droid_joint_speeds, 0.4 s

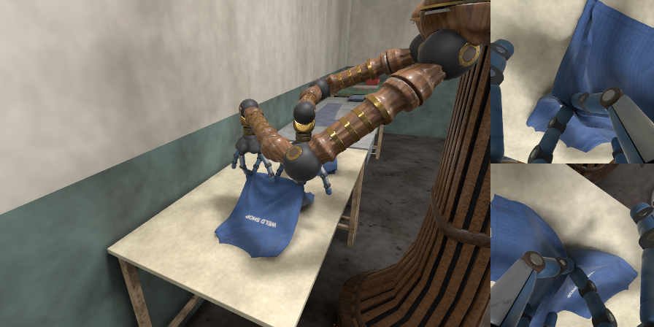R joints 8 69 -97 107 67 -89 28, 469 157 981, 0 1 -100, 31 95 1, 0, tips 0 -10 174, 116 0 177, 0 8 172, -121 0 175. L joints 35 52 -74 94 51 -105 120, 700 137 981, 1 0 -100, -31 -95 0, 2, tips 0 12 175, 116 0 177, -1 -10 174, -115 0 177. Torso joints 472. Base. Camera 218 1127 1492, 42 -82 -39, -90 -44 -6

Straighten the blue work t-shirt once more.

[-0.01, 0.12, 0.15, 0.10, 0.16, -0.13, 0.06, 1.00, 0.000, 0.000, 0.000, 0.000, 0.000, 0.000, 0.000, 0.000, 0.000, 0.000, 0.000, 0.000, 0.04, 0.34, -0.15, 0.10, 0.38, 0.04, 0.22, 1.00, 0.000, 0.000, 0.000, 0.000, 0.000, 0.000, 0.000, 0.000, 0.000, 0.000, 0.000, 0.000, 0.000, 0.000, 0.000, 0.000]
